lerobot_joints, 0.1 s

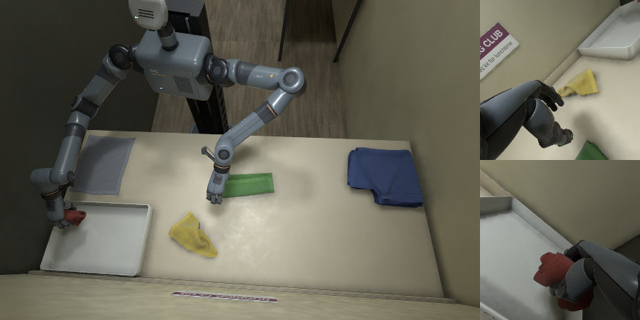R joints 47 44 -31 69 53 -58 9, 755 -309 121, 5 2 -100, 98 20 6, 27, tips 17 26 124, 26 69 125, 6 69 125, -14 64 121. L joints 59 103 -82 138 36 -41 76, 513 276 152, 8 -1 -100, -100 6 -8, 49, tips 17 -14 123, 27 -80 124, 6 -80 125, -16 -80 121. Torso joints 641. Base. Camera 762 482 1196, -37 -12 -92, -23 97 -4
{"right_j1.pos": 47.3, "right_j2.pos": 44.2, "right_j3.pos": -31.2, "right_j4.pos": 69.4, "right_j5.pos": 53.0, "right_j6.pos": -57.8, "right_j7.pos": 8.8, "right_grip.pos": 28, "right_thumb_x.pos": 17.4, "right_thumb_y.pos": 25.8, "right_thumb_z.pos": 123.7, "right_index_x.pos": 25.5, "right_index_y.pos": 69.0, "right_index_z.pos": 124.7, "right_middle_x.pos": 5.6, "right_middle_y.pos": 69.0, "right_middle_z.pos": 124.8, "right_ring_x.pos": -14.1, "right_ring_y.pos": 64.0, "right_ring_z.pos": 121.4, "left_j1.pos": 58.7, "left_j2.pos": 103.2, "left_j3.pos": -81.8, "left_j4.pos": 137.6, "left_j5.pos": 36.4, "left_j6.pos": -41.2, "left_j7.pos": 76.2, "left_grip.pos": 51, "left_thumb_x.pos": 16.8, "left_thumb_y.pos": -13.9, "left_thumb_z.pos": 123.4, "left_index_x.pos": 26.6, "left_index_y.pos": -79.8, "left_index_z.pos": 124.3, "left_middle_x.pos": 5.6, "left_middle_y.pos": -79.7, "left_middle_z.pos": 124.6, "left_ring_x.pos": -15.5, "left_ring_y.pos": -79.8, "left_ring_z.pos": 121.1, "t1.pos": 641.4, "forward.pos": 0.0, "left.pos": 0.0, "turn_left.pos": 0.0}

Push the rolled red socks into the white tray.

{"right_j1.pos": 49.0, "right_j2.pos": 42.7, "right_j3.pos": -31.6, "right_j4.pos": 61.7, "right_j5.pos": 54.8, "right_j6.pos": -54.3, "right_j7.pos": 3.8, "right_grip.pos": 27, "right_thumb_x.pos": 17.4, "right_thumb_y.pos": 26.7, "right_thumb_z.pos": 123.5, "right_index_x.pos": 25.5, "right_index_y.pos": 68.6, "right_index_z.pos": 124.6, "right_middle_x.pos": 5.6, "right_middle_y.pos": 69.3, "right_middle_z.pos": 124.7, "right_ring_x.pos": -14.2, "right_ring_y.pos": 63.6, "right_ring_z.pos": 121.3, "left_j1.pos": 58.7, "left_j2.pos": 103.2, "left_j3.pos": -81.8, "left_j4.pos": 137.6, "left_j5.pos": 36.4, "left_j6.pos": -41.2, "left_j7.pos": 76.2, "left_grip.pos": 52, "left_thumb_x.pos": 17.0, "left_thumb_y.pos": -13.4, "left_thumb_z.pos": 123.4, "left_index_x.pos": 26.4, "left_index_y.pos": -80.0, "left_index_z.pos": 124.3, "left_middle_x.pos": 5.6, "left_middle_y.pos": -79.2, "left_middle_z.pos": 124.6, "left_ring_x.pos": -15.3, "left_ring_y.pos": -79.2, "left_ring_z.pos": 121.2, "t1.pos": 641.3, "forward.pos": 0.2, "left.pos": 0.0, "turn_left.pos": 0.0}
